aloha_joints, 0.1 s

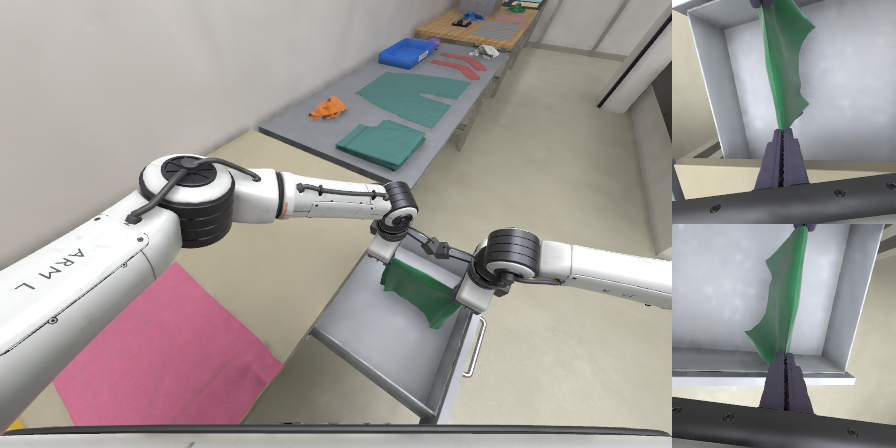R joints 61 61 -90 121 -131 79 11, 398 -290 823, 21 -15 -97, 80 -54 26, 2. L joints 80 -11 -110 61 79 -59 -46, 499 -139 823, 21 -14 -97, -80 54 -26, 2. Torso joints 409. Base. Head 0 50. Camera 147 0 1373, 64 0 -77, 0 -100 0
[1.405, -0.195, -1.919, 1.064, 1.385, -1.024, -0.795, 0.02, 1.068, 1.067, -1.568, 2.117, -2.278, 1.374, 0.184, 0.02, 0.409, 0.000, 0.000, 0.000, 0.001, 0.874]

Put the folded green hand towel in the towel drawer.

[1.366, -0.191, -1.941, 1.062, 1.349, -0.994, -0.776, 0.01, 1.023, 1.047, -1.588, 2.093, -2.334, 1.340, 0.209, 0.02, 0.409, 0.000, 0.000, 0.000, 0.001, 0.873]
